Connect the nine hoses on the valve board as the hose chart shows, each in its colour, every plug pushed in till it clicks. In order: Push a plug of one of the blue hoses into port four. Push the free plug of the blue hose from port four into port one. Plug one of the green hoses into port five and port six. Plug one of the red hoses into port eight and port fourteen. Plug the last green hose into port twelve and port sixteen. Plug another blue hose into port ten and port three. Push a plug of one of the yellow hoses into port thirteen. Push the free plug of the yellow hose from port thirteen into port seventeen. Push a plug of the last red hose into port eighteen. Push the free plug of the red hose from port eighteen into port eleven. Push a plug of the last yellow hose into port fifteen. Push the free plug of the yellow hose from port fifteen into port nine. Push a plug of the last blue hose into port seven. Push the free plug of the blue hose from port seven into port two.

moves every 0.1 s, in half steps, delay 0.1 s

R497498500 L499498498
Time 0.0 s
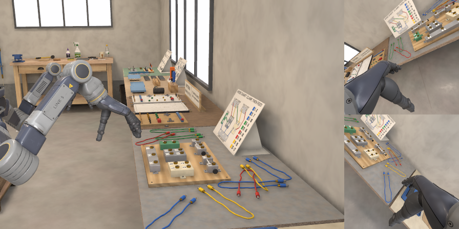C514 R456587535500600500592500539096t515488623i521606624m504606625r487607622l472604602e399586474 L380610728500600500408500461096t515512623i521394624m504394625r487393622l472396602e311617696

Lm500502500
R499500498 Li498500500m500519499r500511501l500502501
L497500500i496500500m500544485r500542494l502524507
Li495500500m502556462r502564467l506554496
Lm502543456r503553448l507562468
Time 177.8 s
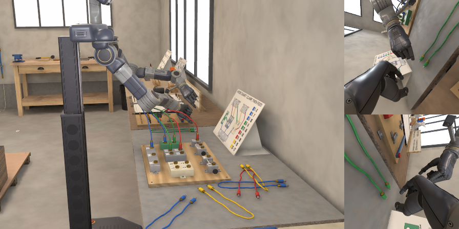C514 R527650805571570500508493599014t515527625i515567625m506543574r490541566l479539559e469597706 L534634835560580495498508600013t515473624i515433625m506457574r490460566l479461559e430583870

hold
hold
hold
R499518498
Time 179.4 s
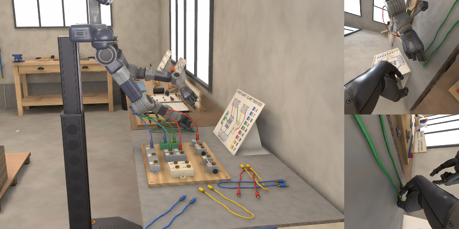C514 R527664806572570502506491599003t511534625i515561627m506543574r490541566l479539559e462602712 L534635834560580495498508600013t515473624i515433625m506457574r490460566l479461559e431584869

R501490492t506526489i505472487m500500497r500500497l500500497e517488490 L499500498
R496478488t506534483i507464480l501500497e517488480 L496506488
R490470480t505527488i505472487m500500497r500500497e509492468 L490516473
R483464460t504519493i502480492m500500497r500500497l501501498e499496448 L480532453e490516490
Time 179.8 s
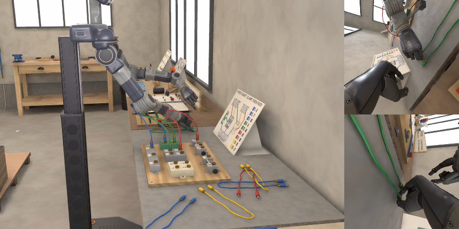C514 R527663805571570500507492599000t512537624i517559626m506543572r490541563l478539557e464601710 L534636834560580495498508600013t515473624i515433625m506457574r490460566l479461559e430584869

R476460441t507515495i502484494m500500497l501501498e491498430 L472546438e488524484
R470466428t507518494i503482493m500500497r500500497l500500498e480500423 L474554435e489530475
R470474428t507522492i503479491m500500497r500500497l500500498e474500425 L478556439e493530473
R476482443t507525490i504475489m500500497l500500498e479498444 L484546457
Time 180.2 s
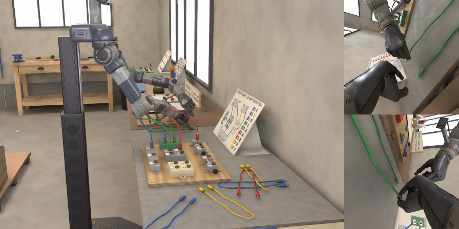C514 R523656796571570501507492599001t511536624i516559626m506544569r490541561l479540555e461601695 L530644824560580495498508600013t515473624i515433625m506457574r490460566l479461559e427589865

R484490462500500500500t507529487i506472487m500500497r500501497l500501498e487496462 L489530475
R491496482t507532485i506470485m500500497l500501498 L495514489
Rt507530486i506471486m500500497 L496504498
R499498498t506522492i504478491r499501498l500501499
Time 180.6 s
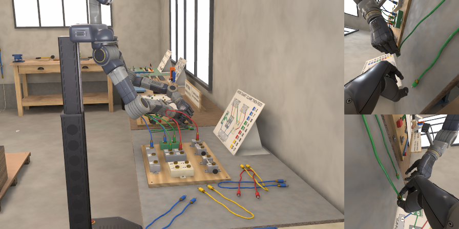C514 R519652785571570501507492599000t511536624i516559626m506544565r490541557l479541552e457601686 L527653816560580495498508600013t515473624i515433625m506457574r490460566l479461559e427593862

Rt506516495i503484494m500501498l500501499
Rr499501499 L499498498
Rr500501500
R497500500t504517494
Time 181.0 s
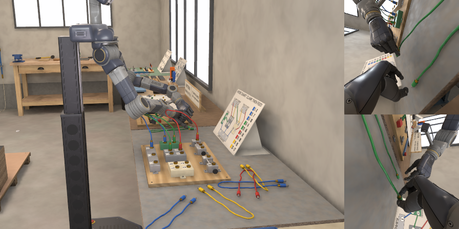C514 R519652785571570501507492599002t513535624i517559626m506545562r490542556l478542551e457600686 L527653816560580495498508600013t515473624i515433625m506457574r490460566l479461559e427593862

hold
hold
hold
L497518500502496499500
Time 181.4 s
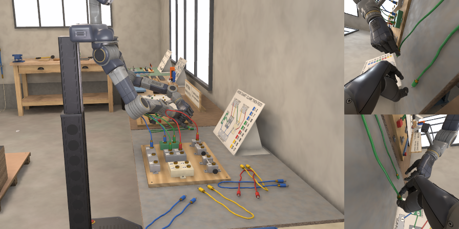C514 R519652785571570501507492599002t513536624i517559626m506545562r490543556l478542551e457601686 L527653816560580495498508600013t515473624i515433625m506457574r490460566l479461559e427593862

L499538498
L498544497500498500500
L498540497500498500500t500497500i500503500
L497532500i500504500
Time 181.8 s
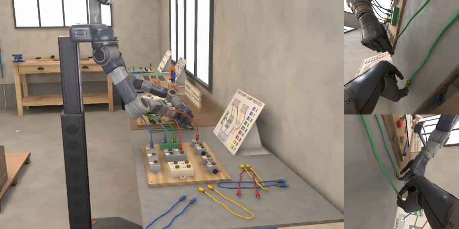C514 R519652785571570501507492599002t513536624i517559626m506545562r490543556l478542551e457601686 L527661816560580496496508600013t515473624i515433625m506457574r490460566l479461559e427596858

L497526500t500496500
Lt501497500i500504500
R500500500 L499510498t503498501i500504500
L499510498
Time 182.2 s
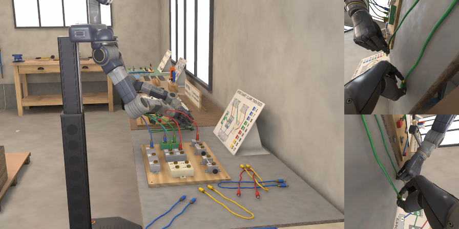C514 R518652785571570501507492599002t513536624i517559626m506545562r490543556l478542551e457600686 L527665816561579497495508600007t511469624i515436625m506457574r490460566l479461559e427598856

Lt504497501i501505500
Lt504495501i501506500
L500508500t504495500i501507500
L500500500t504493500i501508500
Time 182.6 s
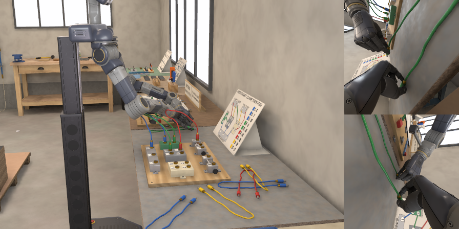C514 R519652785571570501507492599002t513536624i517559626m506545562r490543556l478542551e458600687 L527664816561579497496508600005t511467625i515438626m506457574r490460566l479461559e427598856

R500496500 L500486500t504492499i501510499e502490513
R497480500500500507500 L497472500501498504500t504485495i503516494m500500499r500500499l500500499e501482522
R493460500500498517500 L497456500499494508500t504475490i505525488m501500497r500500497l500500497e503476528
R486438501501498532500 L494436499497488517500t502481493i503519492l501500497e511460539
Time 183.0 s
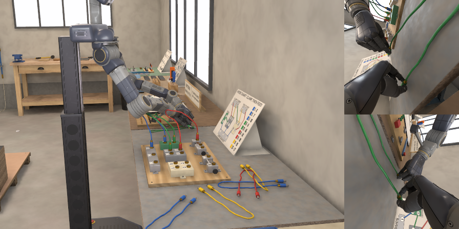C514 R519651785569572501507492599002t513536624i517559626m506545562r490543556l478542551e460599686 L527662816560580497495507600002t514466625i515441627m506457574r490460565l479461559e427596858

R478424504502498543500i502483493 L493420500498484524500i503517493m500500497r500500497e518442549
R473420507501496549500t505519493i502481493 L492414499497482527500t502480493i503518493m500500497r500500497l501499498e525434548
R467422509501496552500t505523491i503478491e572388504 L488416501497480530500t502481493m500500497l500500498e528434542
R462422508500498554500t506527488i504474488e539432506 L487414502494480532500i503518493m500500497r500500497l500500498e528434534
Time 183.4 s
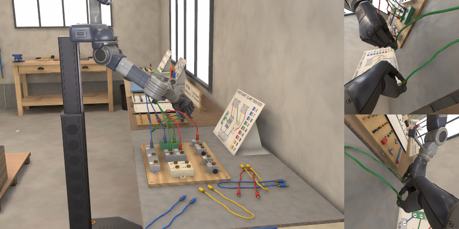C514 R514637786546589503507493600002t513536624i517559626m506545562r490543556l478542551e479577683 L526646816546589502483507598001t513465625i516441626m506457570r491460562l479461556e430585868

R449414512501498562500t506530486i502470485e517474510 L485404503492478533500m500500497r499500497l500500498e527430530
R437408516502496568500t509530485i499468482 L482396503489474535500m500500497l500499498e525428527
R431410518504496569500t512532484i504466481 L481394504487474537500e521432522
R433416517502498570500t513532484 L480394507484474536500t505482494m500500497r500499498l500499498e517436517
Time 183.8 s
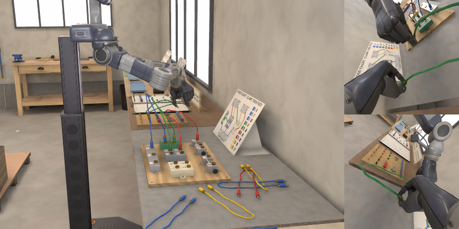C514 R500617789496600504507496600000t508538623i517559626m506545562r490543556l478542551e485566685 L521623818519598502462506592001t511465624i516442626m507456566r490460558l479460553e435569876

R435422516502498570500t514532484i506467482 L479396508481472539500t506478492i504521491e511442515
R437428516501498569500 L480398510480470537500t506475490i505524489m500499498r500499499e508446511
R441434514502500563500 L480404510480472534500t506471488i505527487m500499498r500498499l500499499e504454509
R447442512501500556500 L480416507481476529500t507468485i505530485e500464507
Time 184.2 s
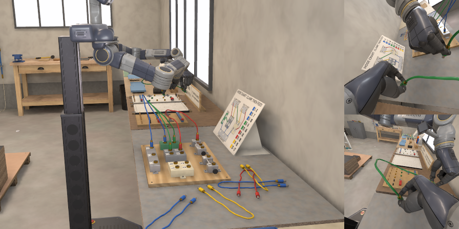C514 R484599793447585504506499600000t510537624i516559626m506545562r490543556l478542551e487566691 L516600820492599489442504581001t511465624i516442626m507456564r490459557l478459551e437556879

R459456508500500537500t512531486i506470485 L485438503487484519500t509465483i507532483
R471470504500500520500t509529487i505473487 L488458501493492510500t509468485i506530485r500499499
R486484501502500509500t506522492i504480492r500501499 L494480499t509476491i504523490m500499499
R494496499t501517494i502485494 Lt509483495i503517494
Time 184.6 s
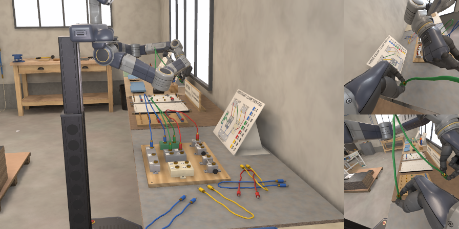C514 R476590795428569505507500600001t518536624i516559626m506545562r490543556l478542551e487568694 L513588821481596479433503574000t509464624i516442626m507455563r490457556l478458551e436550881

Ri501484494 L498500497500500500500
hold
Rt500517494 Lm500501501
B500499500
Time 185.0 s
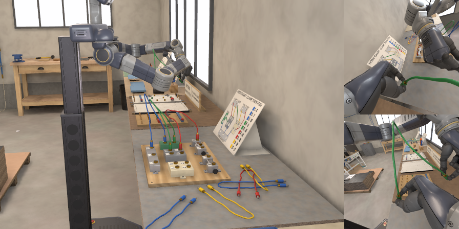C514 R475590795428569505507500600002t517535625i516559626m506545562r490544555l478542550e487569694 L513588820481596479433503574002t511465625i517442626m507454562r490457555l478458551e436550881

B501495499
B503488497
B505480496
Rt499517494i503483494 Lt507481493i501517493 B506472494
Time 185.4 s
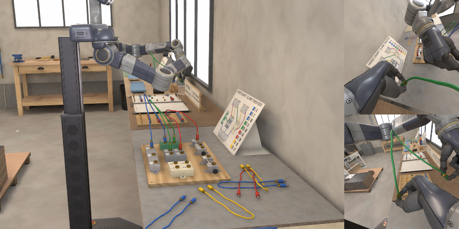C514 R476590794428569505507500600002t517535625i516559626m506545562r490544555l478542550e488569691 L514588819481596479434504575001t511465625i517442626m507455563r490457555l478458551e437550879

B507465492
B509458491
B510453490
B511448489
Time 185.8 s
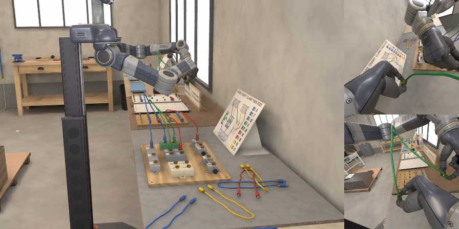C514 R484590773428569507510500600002t514536624i516560626m506545562r490544555l478542550e491569674 L522588797480596480436503576002t513465625i516441626m507455563r490457555l478458551e446550863

B512443487
B513439486
B513436486
B513434486
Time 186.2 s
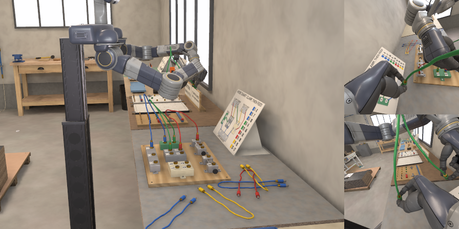C514 R493590745428569510514500599002t513536624i516560626m506545562r490544555l478542550e497569647 L532588768480596480439503579002t514465625i516441626m507455563r490457555l478458551e458550837

L498498497 B514432485
Rt501516494i503482493 Lt503481494 B514431485
B514432485
B514434485
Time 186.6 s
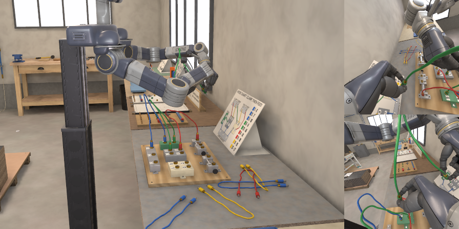C514 R502590711429569513518500598002t512536624i516560626m506545562r490544555l478542550e502569613 L543588732479596481442503582002t513465625i516441626m507455563r490457555l478458551e472550805

B514436485
B513438486
B512442488
B511446489
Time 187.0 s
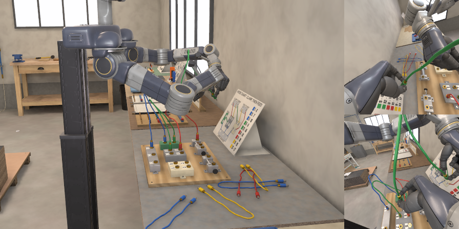C514 R509590682429569516522500598002t511535624i516559626m506545562r490544555l478542550e505569581 L550588701478596482446503584002t513465625i516441626m507455563r490457555l478458551e484550773

B510452489
Rt505517495 B509458490
B507464492
B506471494
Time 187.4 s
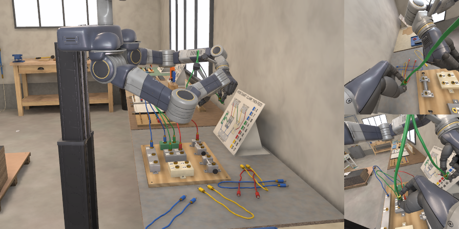C514 R514590655430569519526499597002t511535624i516559626m506545562r490544555l478542550e506569556 L556588672477596483449503586002t513465625i516441626m507455563r490457555l478458551e491550749

B505478495
B503485497
B501493499
hold
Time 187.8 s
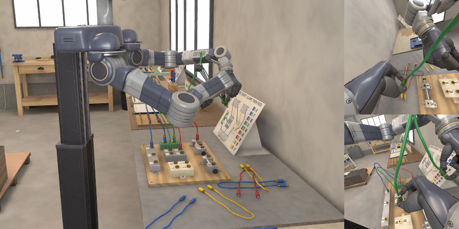C514 R516590645430569520527499596002t511535624i516559626m506545562r490544555l478542550e507569544 L558588662477596484450503586002t513465625i516441626m507455563r490457555l478458551e495550738

hold
Lt503481493
hold
hold
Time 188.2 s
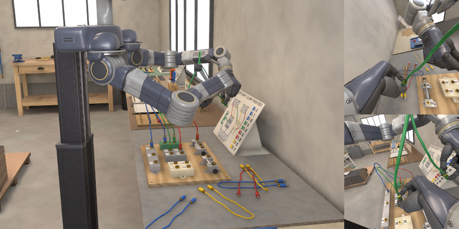C514 R516590646430569519527500596002t511535624i516559626m506545562r490544555l478542550e507569544 L558588663477596483450503586002t513465625i516441626m507455563r490457555l478458551e495550738

hold
hold
hold
hold
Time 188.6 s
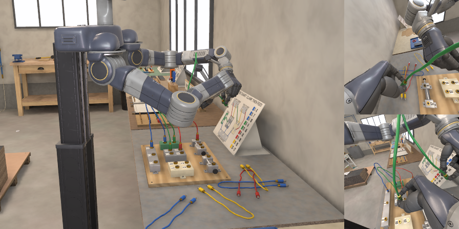C514 R516590645430569520527500596002t511535624i516559626m506545562r490544555l478542550e507569544 L558588662477596483450503586002t512465625i516441626m507455563r490457555l478458551e495550737

hold
Rt506517494i503484494
hold
hold
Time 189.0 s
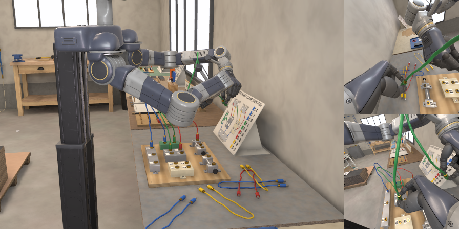C514 R516590646430569520527500596002t512535624i517559626m506545562r490544555l478542550e507569544 L558588663477596483450503586002t512465625i516441626m507455563r490457555l478458551e495550737

hold
hold
hold
hold
R498520497498500501500 L496510501496496505500
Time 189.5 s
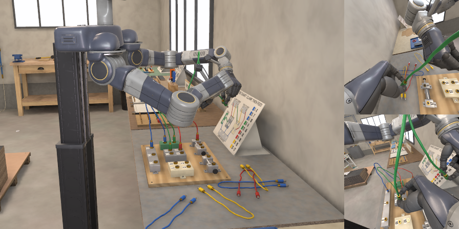C514 R516590646430569520527500596001t512536624i517559626m506545562r490544555l478542550e507569544 L558588663477596483450503586002t512465625i516441626m507455563r490457555l478458551e495550737

R497544500 L492524503492490513500t502482493
R497576500494500502500 L489546508485480523500
R498600501492500503500e489534515 L485568513478472531500e474556505
R497614502492500503500e487536519 L481584519473468535500e462570503
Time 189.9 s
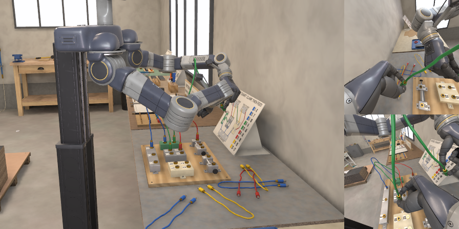C514 R516603645429568517527503596001t512536624i517559626m506545562r490544555l478542550e505573545 L556596664467590472440503580001t510465624i516441626m507455563r490457555l478458551e493555738

R496618501494500502500t505518494i501482493e486538525 L478590521469466535500e455580496
R497618500494502502500t506522492i502478491e486538528 L477588519469468532500e451580491
R496610498494502502500t506525490i503475489e486536532 L477580517473472527500t506482494e455572486
R498584497t506529487i505473487e491526529 L483560510479480518500e467552485
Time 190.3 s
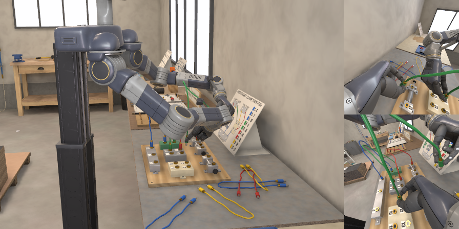C514 R516629646427567515527509596002t513536624i516559626m506545562r490544555l478542550e502581551 L552615667456570444422501562001t510464624i516442626m507455563r490457555l478458551e482572738

R498554497497500500500t507532485i506470484 L488538504488488511500
R498526497t508534483i505467482 L494518502496494505500
Rt508527488i504473487 L497502500498498501500
Rt507520493i503481493
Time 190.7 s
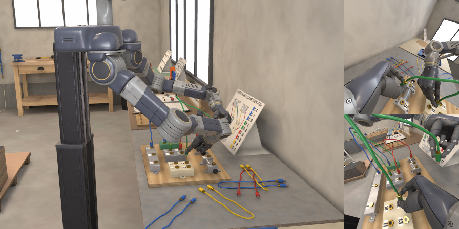C514 R516640646427567513527511596001t511536624i516558625m506545562r490544555l478542550e500586555 L550622668456562434417500555001t510464624i516441626m507455563r490457555l478458551e477580736

Rt507516494i503485494
Rt506517494
Ri501483493
hold
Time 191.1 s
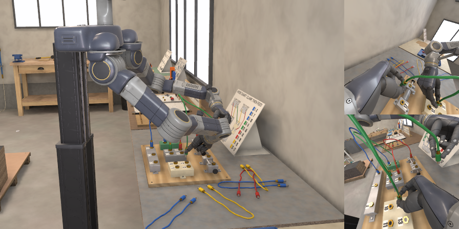C514 R516639646427567513527510596002t514536624i517560626m506545562r490544555l478542550e500585555 L550622668456562434417500555001t510464624i516441626m507455563r490457555l478458551e477580736

hold
Rt503517494i503483494 Lt507482494
hold
hold
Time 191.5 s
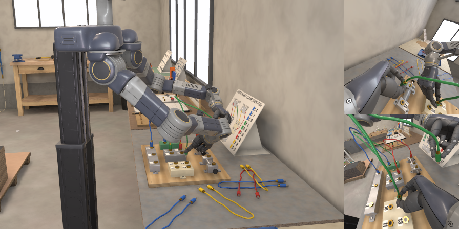C514 R516639646427567513527510596002t514536624i516560626m506545562r490544555l478542550e500585555 L550622668456562434417500555001t511465624i516441626m507455563r490457555l478458551e477580736

Rt502516495
hold
hold
hold
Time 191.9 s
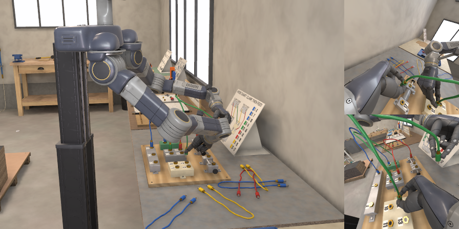C514 R516639646427567513527510596002t514535624i516559626m506545562r490544555l478542550e500585555 L550622668456562434417500555001t511465624i516441626m507455563r490457555l478458551e477580736

hold
hold
Rt502517494
hold
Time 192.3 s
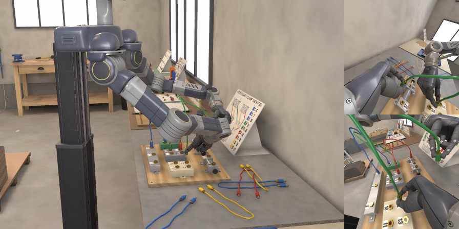C514 R516639646427567513527510596002t514535624i516560626m506545562r490544555l478542550e500585555 L550622668456562434417500555001t511465624i516441626m507455563r490457555l478458551e477580736

hold
hold
hold
hold
R499506498501500494500t501515495i502485495
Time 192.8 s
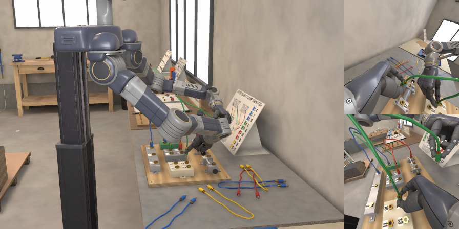C514 R516639646427567513527510596002t513535624i516560626m506545562r490544555l478542550e500585555 L550622668456562434417500555001t511465624i516441626m507455563r490457555l478458551e477580736

R499512498502498489500t501513495i502486495
R497514500502498486500t501512496i502487496
R497514500501500487500t502511497
R496514498498500491500i502488496
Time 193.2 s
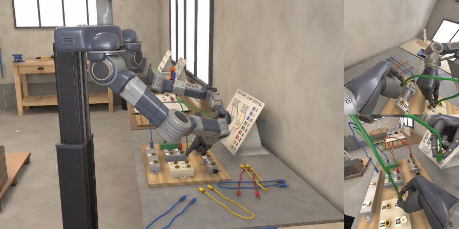C514 R516642646432572513527508596002t512535624i516560626m506545562r490544555l478542550e500586554 L550622668456562434417500555001t511465624i516441626m507455563r490457555l478458551e477580736

R496512498t503511497
R498510497i502489497
R499510498i502490497
R498510497t502512496i502489496
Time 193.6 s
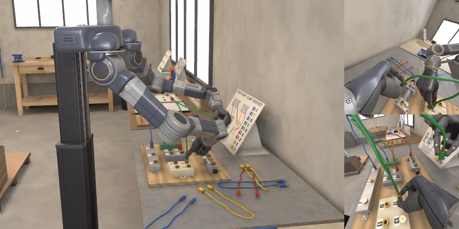C514 R516645646434574513527507596002t512535624i516559626m506545562r490544555l478542550e499587554 L550622668456562434417500555001t511465624i516441626m507455563r490457555l478458551e477580736

R496510495t501514495i502487495
Rt501515495i502485495
Rt501517494i502483494
Rt501519493i502481493
